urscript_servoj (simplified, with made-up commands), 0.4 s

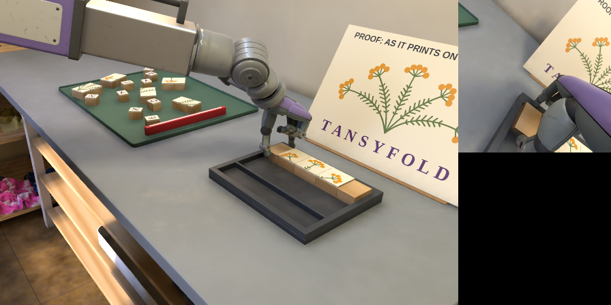R joints 30 76 151 26 -46 -44, 692 -291 36, 0 0 -100, 100 1 0, 32, tips 15 9 122, 15 80 123, 7 32 70, -7 29 65, -17 31 57. Torso joints 710. Base. Camera 99 -868 443, 55 70 -46, 79 -61 2
servoj([0.5261, 1.3242, 0.151, 0.4480, -0.7967, -0.7685])
rq_move(168)
set_thumb([0.015, 0.009, 0.122])
set_index([0.015, 0.080, 0.123])
set_middle([0.007, 0.032, 0.070])
set_ring([-0.007, 0.029, 0.065])
set_little([-0.017, 0.031, 0.057])
set_torso([0.710])
set_base([0.000, 0.000, 0.0000])

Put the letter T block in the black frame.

servoj([0.5266, 1.3324, 0.149, 0.4442, -0.8048, -0.7637])
rq_move(151)
set_thumb([0.015, 0.007, 0.122])
set_index([0.015, 0.086, 0.123])
set_middle([0.006, 0.036, 0.086])
set_ring([-0.008, 0.030, 0.074])
set_little([-0.018, 0.032, 0.068])
set_base([0.000, 0.000, -0.0002])
